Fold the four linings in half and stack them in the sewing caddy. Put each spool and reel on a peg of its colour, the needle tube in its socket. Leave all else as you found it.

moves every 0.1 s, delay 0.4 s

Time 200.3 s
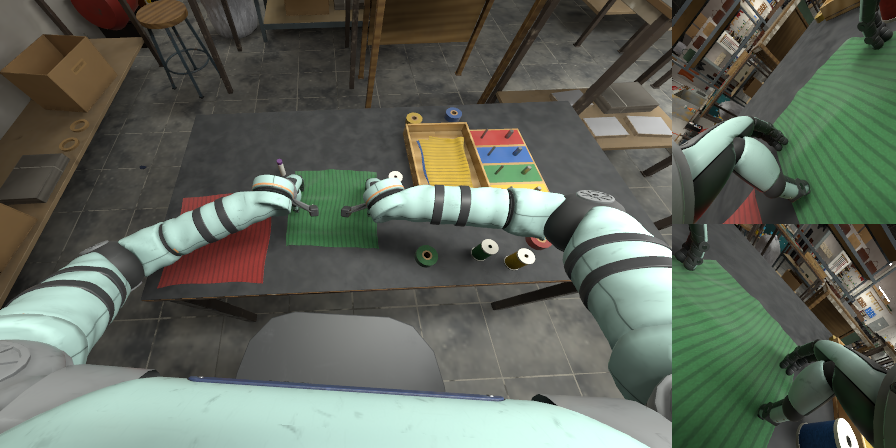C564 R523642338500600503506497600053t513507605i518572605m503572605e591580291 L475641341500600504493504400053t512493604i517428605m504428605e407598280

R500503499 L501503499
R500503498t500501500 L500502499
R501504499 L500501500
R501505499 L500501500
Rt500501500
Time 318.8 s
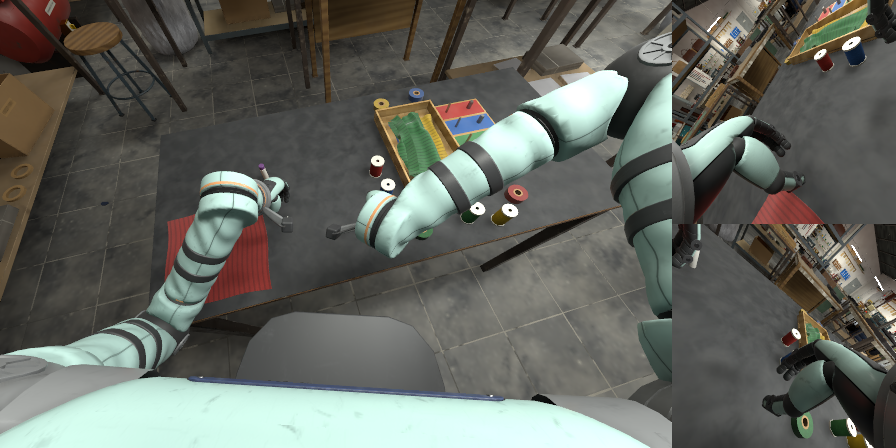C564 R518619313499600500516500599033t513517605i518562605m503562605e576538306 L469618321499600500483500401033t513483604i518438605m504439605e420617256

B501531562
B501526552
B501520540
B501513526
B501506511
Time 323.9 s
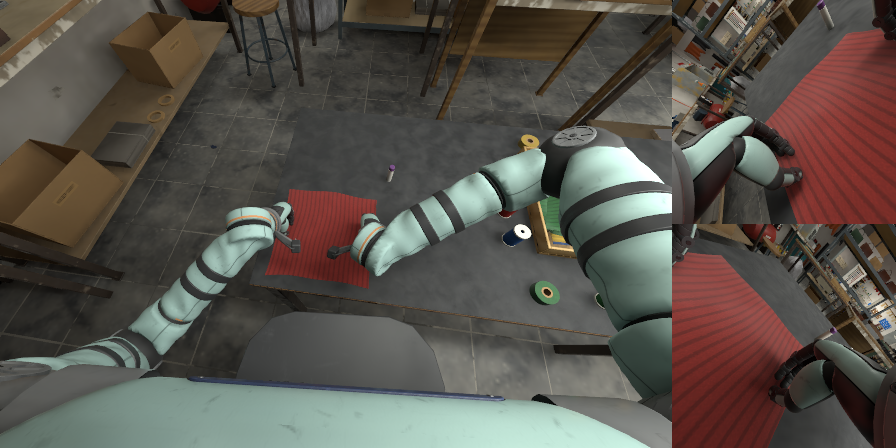C564 R518642313500600500516500599000t514536600i517547602m504545603e578563303 L469642321500600500485500401021t513478604i518449606m504438605e413616248

Rt499494505i501501502m499500503 Lt500499501
R500499499t499501501i501499501m500497501 L500499500500500500500t500498500
Rt499503501i500497501m500496501 L500499500t500497500i500499500
Rt500504500i500496500m500496500 Lt500496500
Rt500505500i500494499m500500499 Li500499500
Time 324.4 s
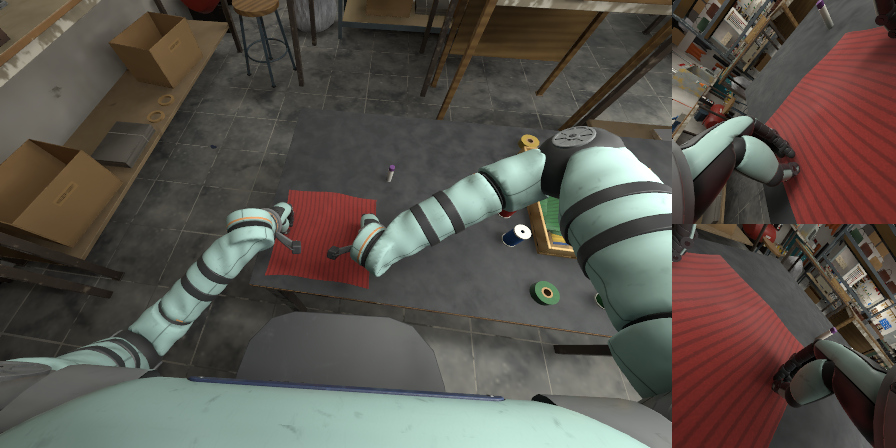C564 R518642313500600500516500599000t513535603i517547604m504542604e578562303 L469642321500600500485500401012t513471604i518452605m504440605e414616247

Rt500506499i500493498m500501499 Lt500495500i500499501
Lt500495500i500499501
Rt501514495i499490496m500494498 L500499500t500494499i500499500
R501498500t503526488i497482492m501489495 L500497500t500493499i500503499m500501500
R501496500t505537478i496475486m502485492 L500495500t502483493i499512496m500506499
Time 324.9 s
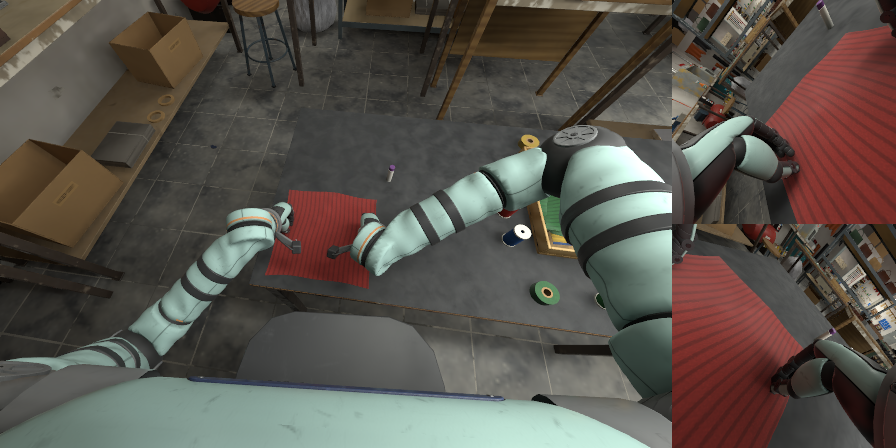C564 R518642313500600500516500599000t513536605i518544606m503541606e578562303 L469642321500600500485500401011t513469605i518450605m504440605e414616247

Lt500498500i500502500m500503500
Rt507533479i496477486 Lt500498501i500503501m500505500
Lt500499501m500504500
Rt501493502i499502501m500505501 Lt500501500i500506500m500505500
R500499499 Lm500505500
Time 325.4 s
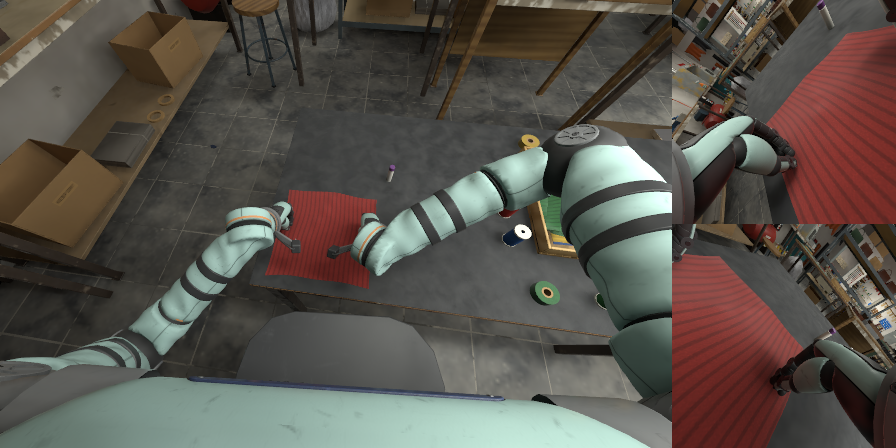C564 R518641313500600500516500599000t512542604i519541605m503538605e579562303 L469641321500600500485500401001t513461604i517453605m504442605e414616247

Rt501494501 Li500505499m500505500
R499499500 Lm500505500
R499500500t501497500i500497499m500502501 Lm500505500
Rt500499499 Lm500505500
Rt500498500i501498499 Lm500505500
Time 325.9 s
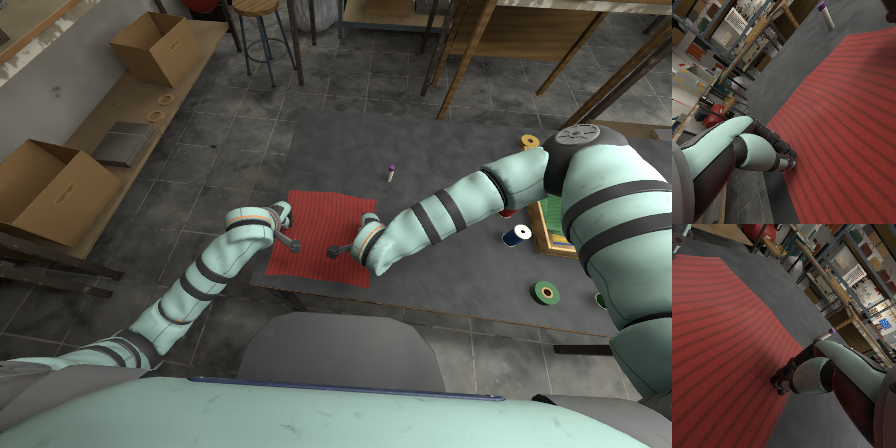C564 R518641313500600500516500599000t512542604i518543606m503539604e579562303 L469641321500600500485500401000t512463605i518455606m504449605e414616247

Rt500497500 Lt501495498i500504498m500500499
Ri501500500m499503501 Lt501496499i500503499
Rt499497500 Lt501495499i500503499
Rt499498500 Lt501494498i499504499m500501500
R500498499t499493501i501505502m499507503 L501497499t501500499i499500500m500497501
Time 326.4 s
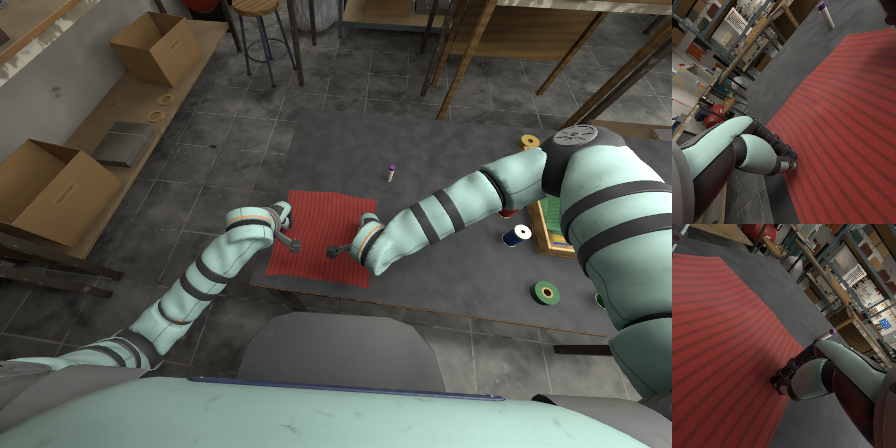C564 R518642313500600500516500599000t512540603i519542606m503539604e578562303 L469641321500600500485500401000t512465605i518457606m504456605e414616247

R500497499t498479502i502516503m499520504 Lt501514501i501487502m500486502
Rt498467501i502528502m498531503 L500497500t501526500i501475500m500478501
R501498500t499471500i500524500m500525500 L500498501t501527500i500476500m500477500
R501498502t501482499i499519498m501516498 L500498502t500518499i499482497
R501498503t501493500i497508498 L501499502m500493499
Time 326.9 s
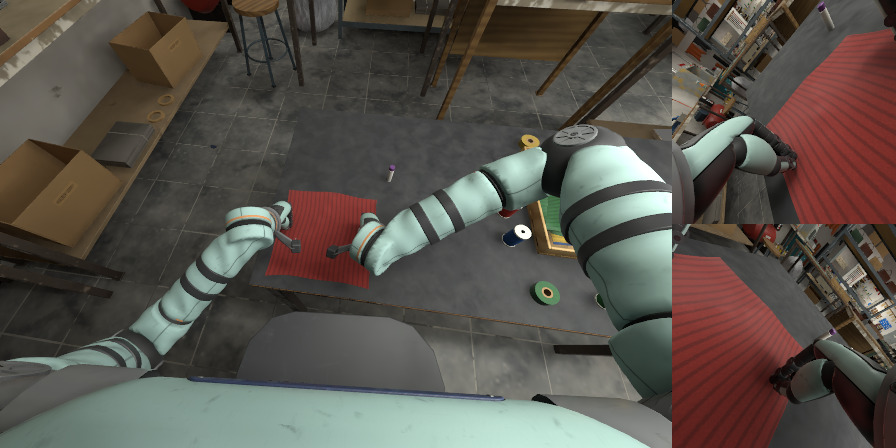C564 R518641313500600500516500599000t512540602i520543606m503539604e578562303 L469641321500600500485500401000t512464605i518456606m504455605e414616247

R501499503 L501499503
R501499503t501500501 L500498503
R500499503i499499500m501500500 L500498503
R500498503 L501499503
R501498502 L501499502
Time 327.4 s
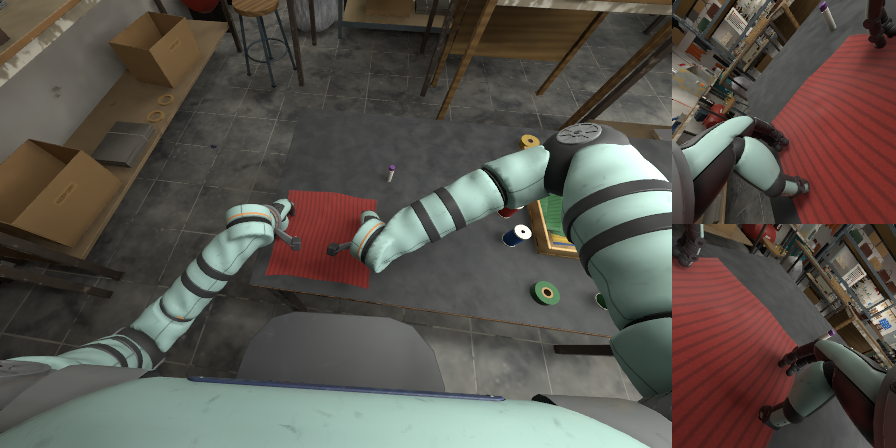C564 R518641314500600500516500599055t511506603i520573606m502572606e579561303 L469640322500600500485500401051t513492605i517429605m503428605e414616248

R501499502t501501500i499499499 L500498502
L500499501
hold
R500500499 L500500499
R500502499 L500501499
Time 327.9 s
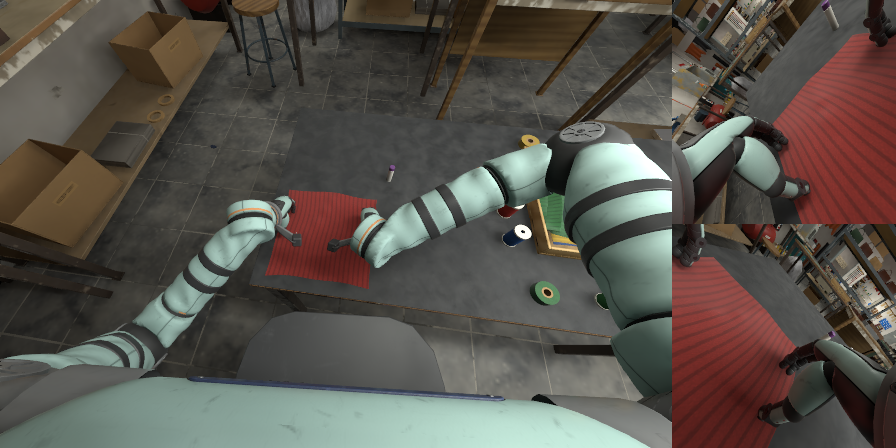C564 R518641316500600500516500599054t512506604i518572606m503573605e579561303 L469640324500600500485500401052t513493605i517428605m503428605e415616250

R500502499 L500502499
R501502499 L501502499
R501503498 L501502499
R500503498 L500501499
R500504499m500499500 L500501500
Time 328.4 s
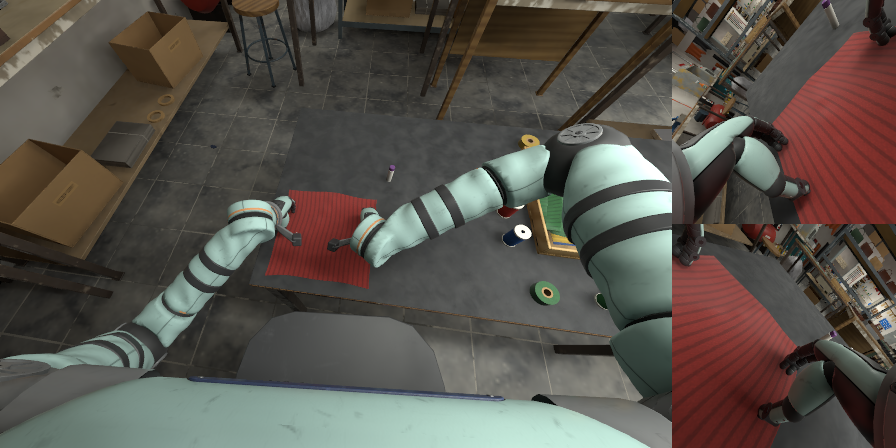C564 R518642316500600500516500599053t513506604i517572605m503572605e579561303 L469641324500600500485500401052t513493605i517428605m503428605e415616250

R501504499 L500502500
hold
Rt500500501m500499501
Lt500501500
Ri501501500
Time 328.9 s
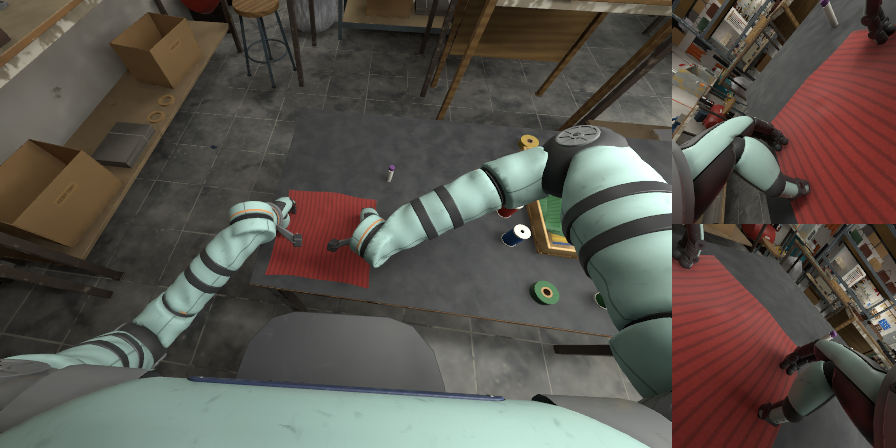C564 R518642317500600500516500599053t513507604i517572605m503573605e579562304 L469642325500600501485500401052t513493605i517428605m503428605e415616251

Rt500501500i500499500m500498501 Lt500499500i500502500m500501501
Rt500504500i500495500m500495500 Lt500495500i500505500m500505500
Li500505500
Ri500495500 Li500505500
Ri500495500m500500501 Li500505500m500500501
Ri500495500 Li500505500m500499500
Ri500495500 Lt500499500i500505500
Ri500495500 Li500505500
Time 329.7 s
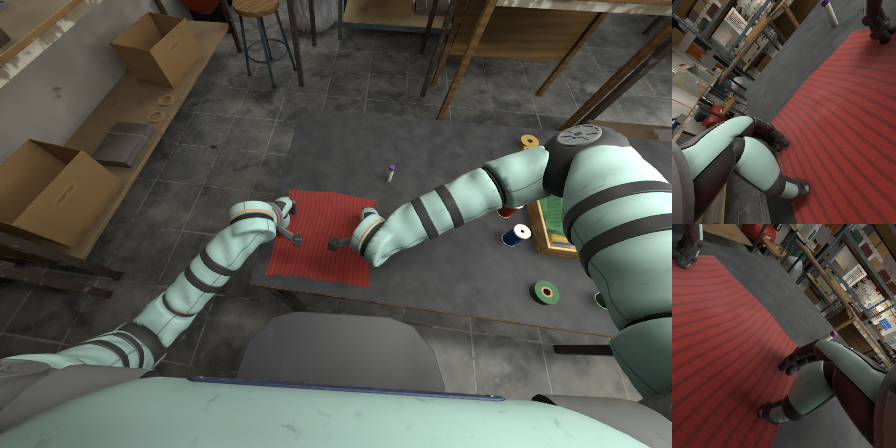C564 R518642317500600500516500599051t513507605i518568605m503572605e579562304 L469642325500600501485501401050t513493604i517432605m503429605e415616251

Rt500499500i500495500
Ri500495500 Li500505500
Ri500495500 Lt500499500i500505500
Ri500494500m500501500 Li500506500
Rt500503500i500497500m500499500 L500502499499500500500t500497500i500502499m500501500
Rt501518498i500489497m500494499 Lt501482498i500511497m500506499
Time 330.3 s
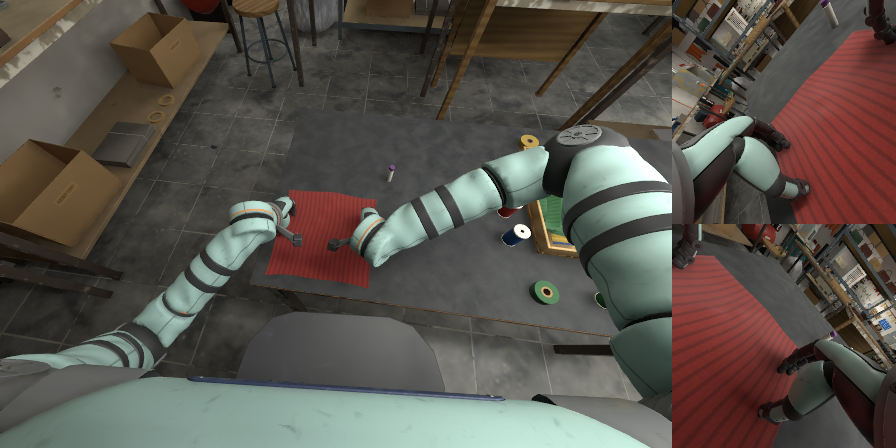C564 R518642317500600501516500599048t513506605i518562605m503572605e579562304 L469642325500600501485501401048t512493604i517436605m503429605e415616251

Rt502532494i500480494m500489498 Lt502469494i500520495m500511499
Rt503539489i499474490m501487497 Lt503461489i500523493m500513498
R501504501t504537489i499481493m501488498 Lt503467488i499518493m500513497
Rt503524490i500488496m500489498 Lt502482492i499513495m500513497
Rt503520491i500488496m500490499 Lt502482492i499514495m500510498
Rt503521491i500485494m500490499 Lt503481491i501516494m500507499
Rt504522490i501482492m500492499 Lt503479490i500517493m500505500
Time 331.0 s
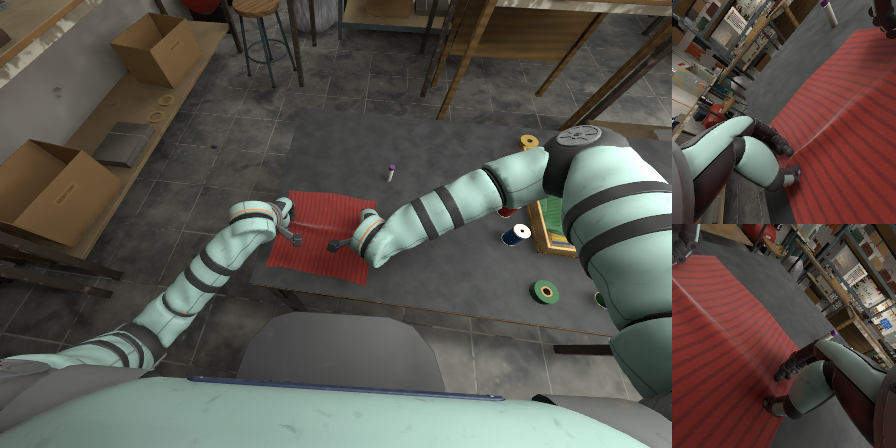C564 R518642317500600500516500599026t513517604i518547602m503564604e579562304 L469642325500600500485500401019t513475602i517451602m503435604e415616251

Rt504522489i499480491m500493499 Lt503479489i496518492m500506499
Rt504523488i498479490m500494498 Lt504478489i498520491m501507499
Rt504525487i498478489m500494498 Lt504477488i499521490m501507498
Rt504526487i497478489m500494498 Lt504475487i498521489m501508497
Ri497477488 Li498522489m500508497
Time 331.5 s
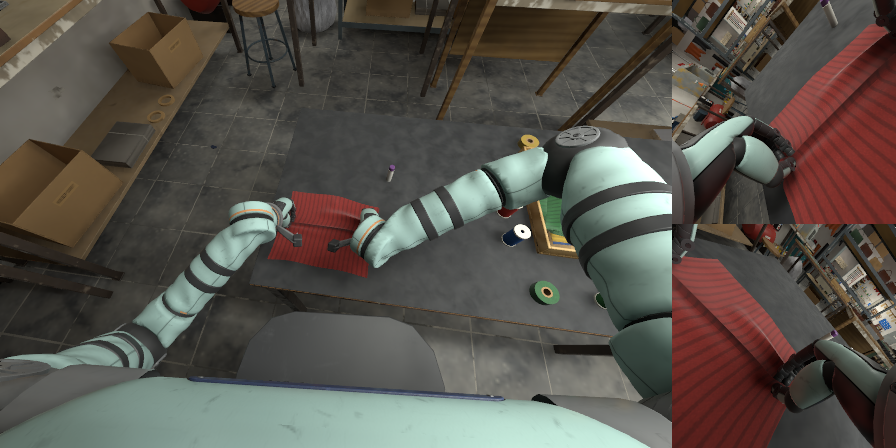C564 R518643317500600500516500599001t513533601i518543603m504550602e579562303 L469642324500600500485500401000t513465601i518455603m503450602e415616250

Rt505528486i497477487m501494498 Lt505474486i498523489
Rt505528485i496477486m501493498
Rt505529485 Lt505472485i497523488m501509497
Ri496476486 Lt505471484i497523487m501508496
Rm500493497 Li497524487m500509496
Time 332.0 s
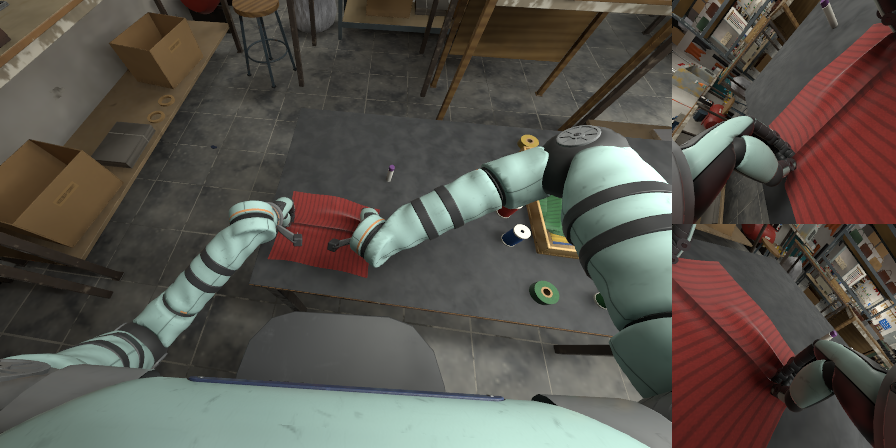C564 R518642317500600500516500599000t512532602i518540605m503546602e579562303 L470642325500600500485500401000t512466602i518457604m504452603e415616251

Rt505529484 Lt505470484
Rt505530484i495475485m500492497 Lt505470483
Lt506469483i496524486m501509496
hold
Rm501491496
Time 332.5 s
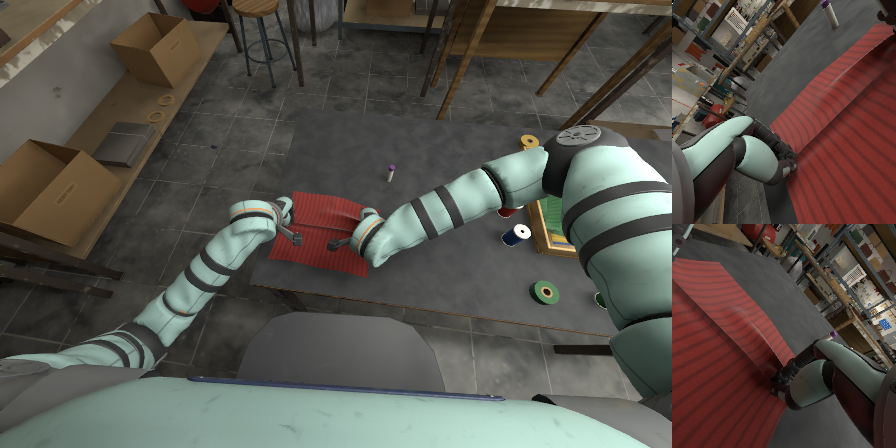C564 R518642317500600500516500599000t512533602i518540605m504545603e579562304 L470642325500600500485500401000t512467603i518459605m503454603e415616251

Lt506469483
Li496524485
Lt506469482m502508496
Li495525485
Rt505530483 Lm501509496
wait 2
Lt507470483
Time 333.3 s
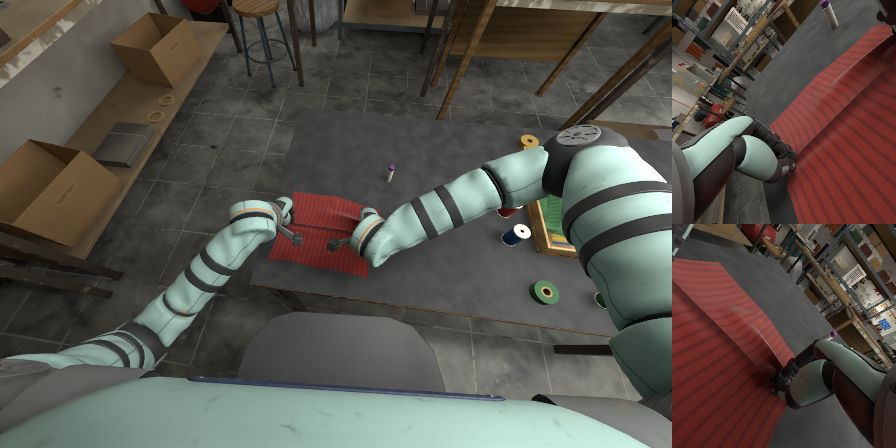C564 R518642317500600500516500599000t512533603i519540605m505545603e579562304 L470642325500600500485500401000t511465603i518459605m504456604e415616251

hold
R501503499 L499501499
R501501499 L498498499
R501497499 L498495499
R501492498 L499491499
R502488498e501490502 L499486499m500511494
R502485499 L499484499
R501483499 L499483499
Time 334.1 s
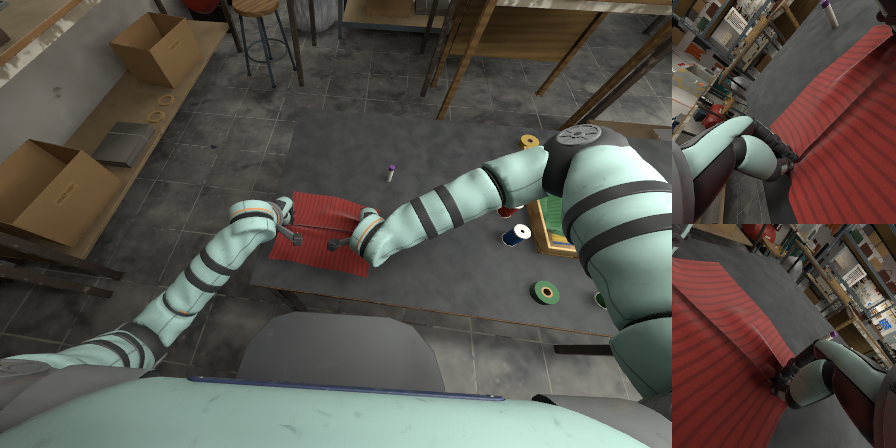C564 R518642317500600500516500599000t512533603i519540605m505545603e579562303 L470642324500600500485500401000t509463602i519461605m504455604e415616251

R501481499 L499481499
R501479499 L499478500e504498509
R501477499 L499476500
R501474499 L499474499
R501472499 L499472499
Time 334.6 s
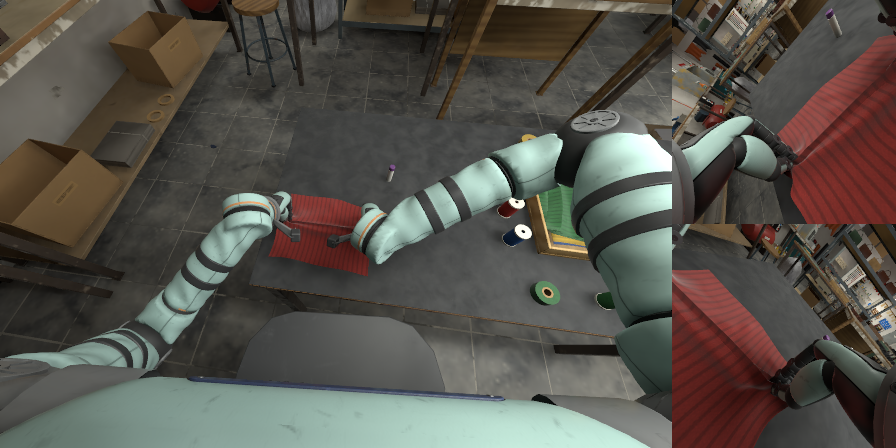C564 R518636316500600500516500599000t512533603i519540605m505544603e580557304 L470635324500600500485500401000t509462602i518461604m501456604e416617251

R502471500 L500470500
R502469502 L500469502
R502468505 L500468506
R503468510 L501468510e519494527
R503469513 L501468513e510488533
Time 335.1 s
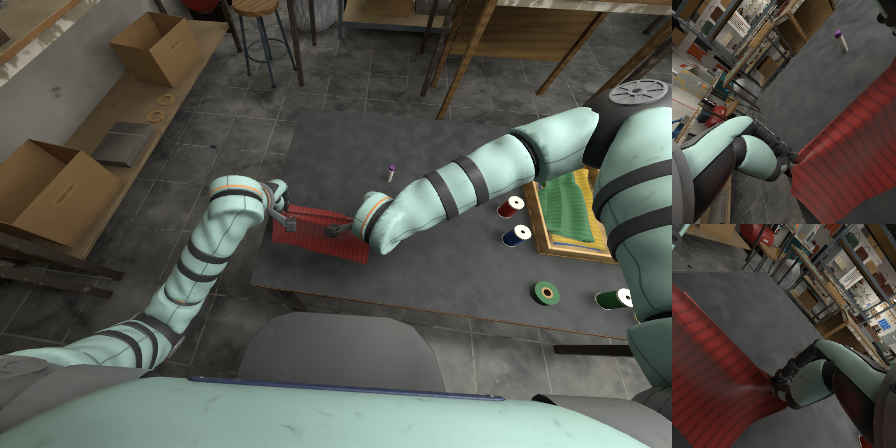C564 R518623316500600500516500599000t512533603i519540605m505544603e581548305 L470622324500600500485500401000t509462602i518461604m501456604e421617256

R503469514 L501469514e507485533
R503471513 L501471513e503484530
R502476510 L500475511e497483528
R502481507 L500480508e492484523
R502485505 L500484505e492487518
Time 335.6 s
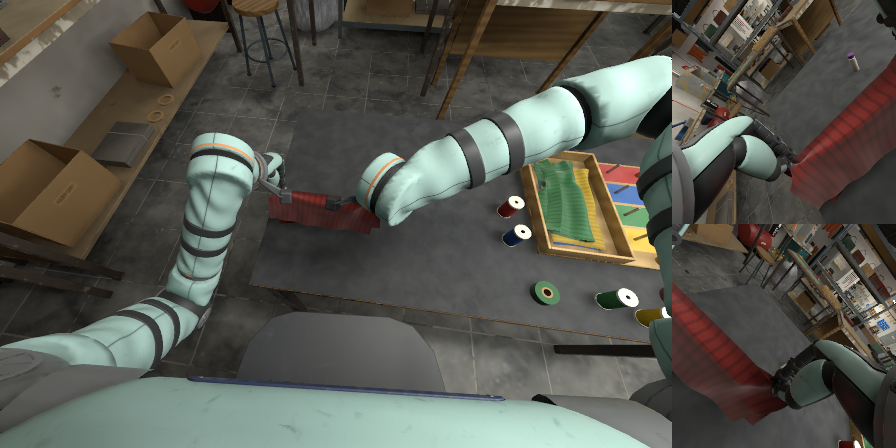C564 R519607321500600500516500599000t512533603i519540605m505544603e585535303 L470606328500600500485500401000t509462602i518461604m501456604e431614268

R502489504 L499488503e494490511
Le497495505
hold
hold
hold
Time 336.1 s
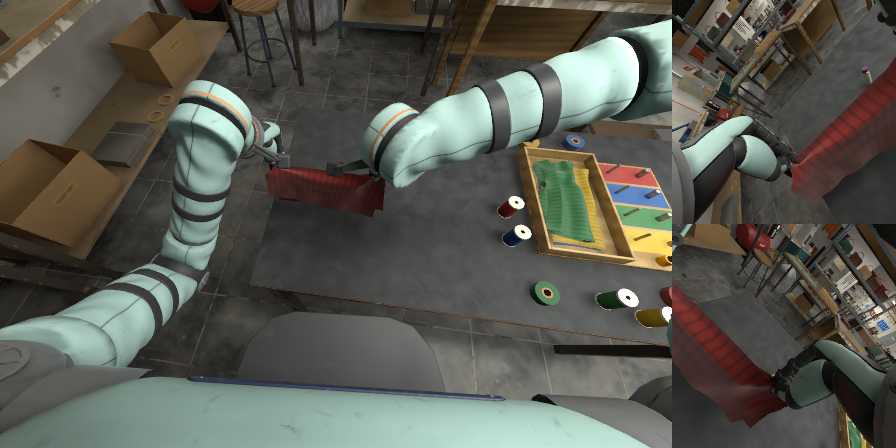C564 R520595326500600500516500599000t512533603i519540605m505544603e587528301 L471595334500600500485500401000t509462602i518461604m501456604e430606281

hold
hold
Ri495476485
hold
hold
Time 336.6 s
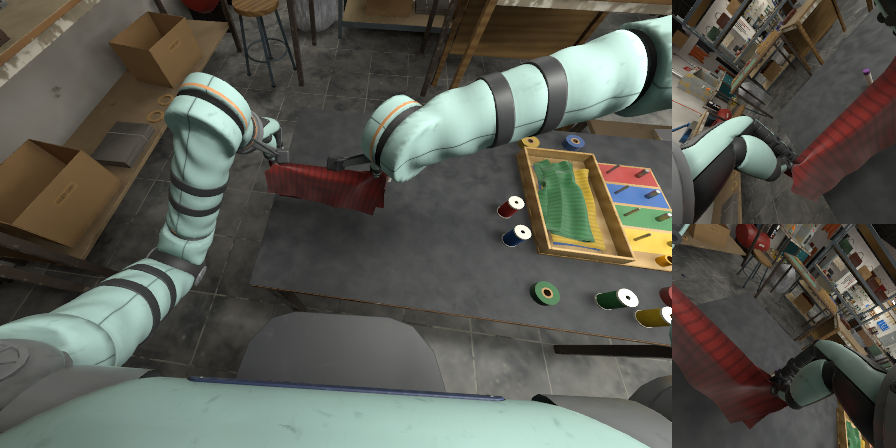C564 R520594327500600500516500599000t512533603i519540605m505544604e588527301 L471594334500600500485500401000t509462602i518461604m501456604e429605282

hold
hold
hold
hold
hold
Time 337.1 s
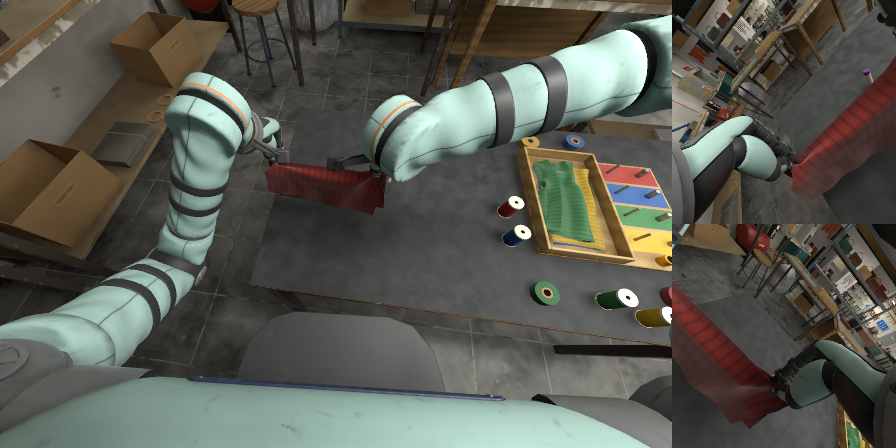C564 R520594327500600500516500599000t512533603i519540605m505544604e588527301 L471594334500600500485500401000t509462602i518461604m501456604e429605282

hold
B500496493
B499489479
B497482464
Lt509472483 B496475451
B496469441
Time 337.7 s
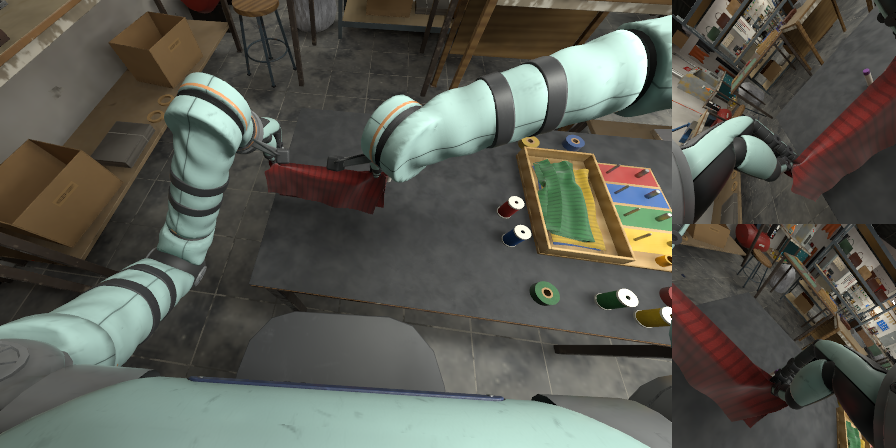C564 R520594327500600500516500599000t512533603i519540605m505544604e588527301 L471594334500600500485500401000t509462602i518462604m501456604e429605282

B495466434
B494464431
B494465432
B495467437
B496471445
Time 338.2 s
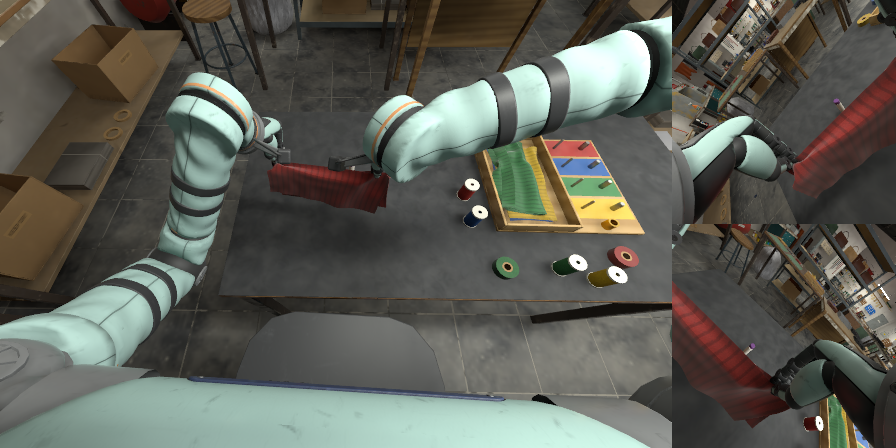C564 R520594327500600500516500599000t512533603i519540605m505544604e589527300 L472594334500600500485500401000t509462602i518462604m501455604e430605282

B497478456
B498485470
B499493486
B502496491
B507494482
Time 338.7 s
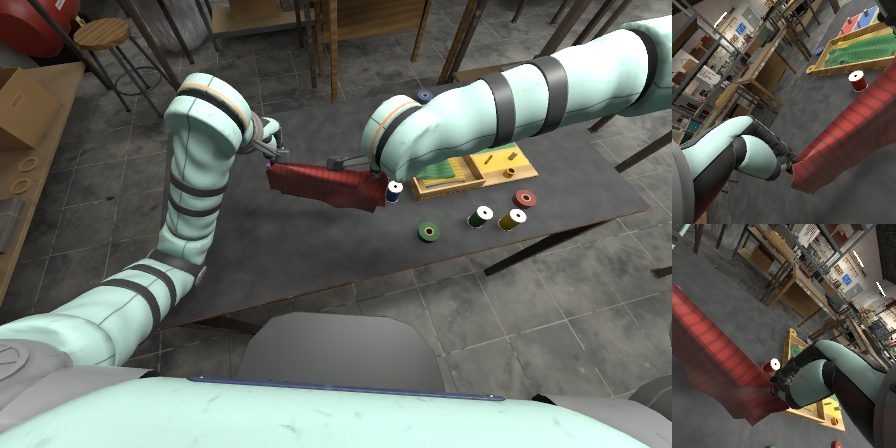C564 R520594327499600500515500599000t512533603i519540605m505544604e587527301 L471594334500600500485500401000t508461602i518462604m501455604e428605282

B512489468
R506500501 B517483454
B521478442
Rt506530483 B523475435
B524474431
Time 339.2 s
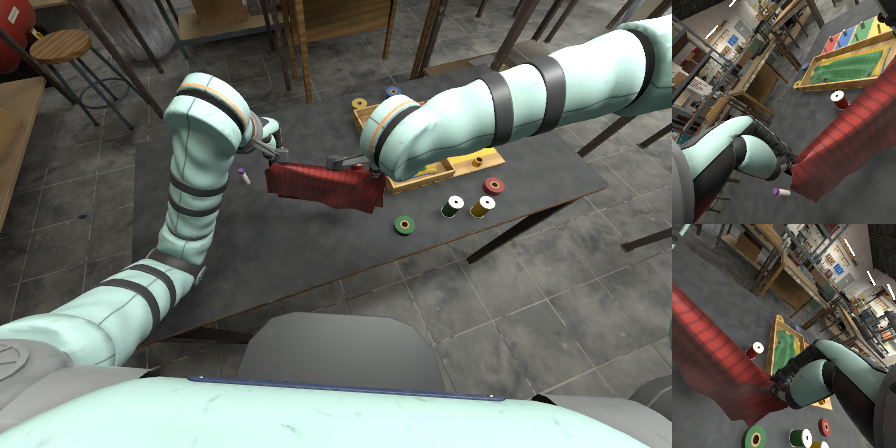C564 R520594327500600500515500599000t512533603i519540605m505544604e589527302 L472594335501600500485500401000t509461602i518462604m501455604e431605283

B524475431
B522476435
B520479443
B517483454
B512488467
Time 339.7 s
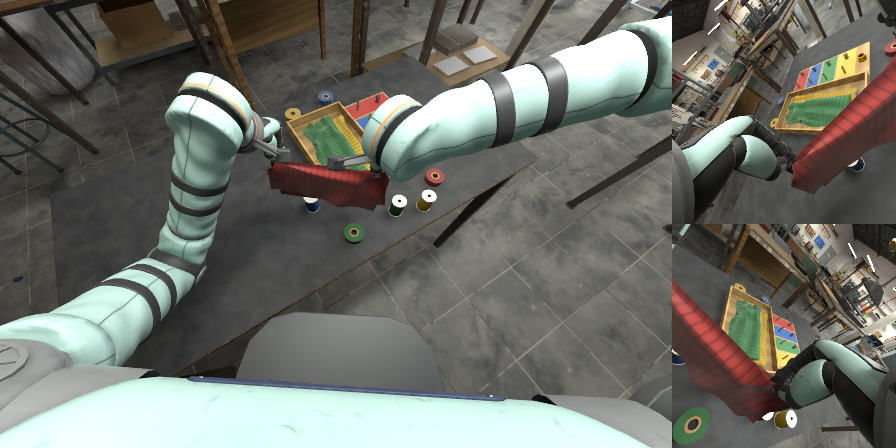C564 R520595327500600500516500599000t512533603i519540605m505544604e587527300 L471594334500600500485500401000t509461602i518462604m501455604e429605282

B506493482
hold
hold
hold
hold
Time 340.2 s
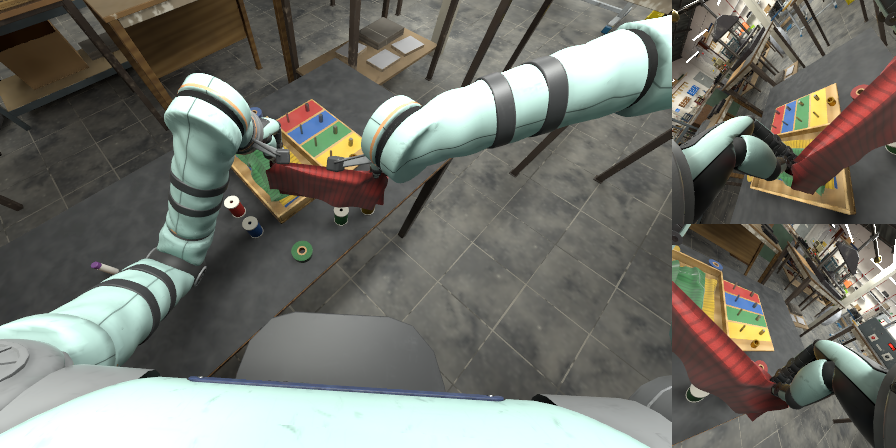C564 R519595326499600500516500599000t512533603i519540605m505544604e586527300 L471594334500600500485500401000t509461602i518463604m501455604e428605281

hold
hold
hold
hold
R500498499 L500498498
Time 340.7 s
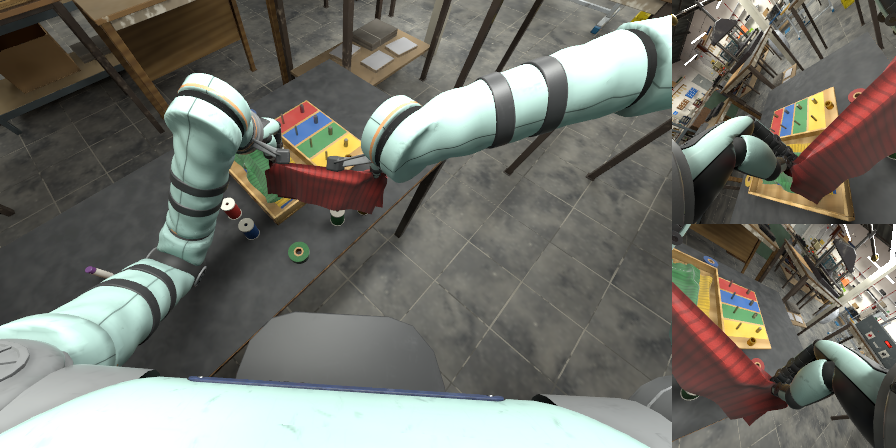C564 R520594327500600500516500599000t512533603i519540605m505544604e588527301 L471594334500600500485500401000t509461602i518463604m501455604e429605283

R500499499 L500498499
hold
hold
hold
hold
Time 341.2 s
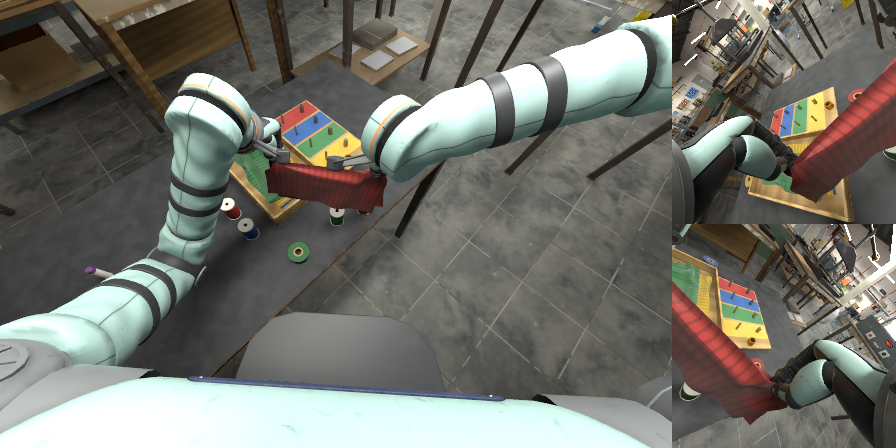C564 R520594327500600500516500599000t511533603i519540605m505544604e588527301 L472594334500600500485500401000t509461602i518463604m501455604e429605282

hold
hold
hold
hold
hold
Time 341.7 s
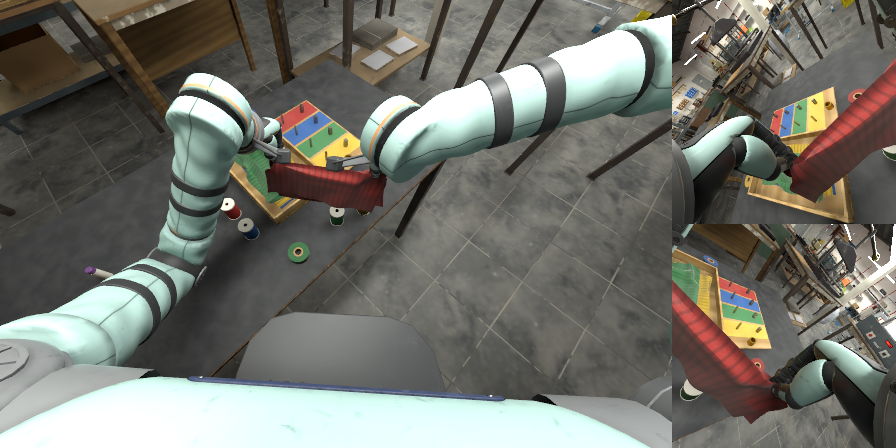C564 R520594327500600500516500599000t511533603i519540605m505544604e587527301 L471594334500600500485500401000t509461602i518463604m501455604e429605282

hold
Li496521487
hold
hold
hold
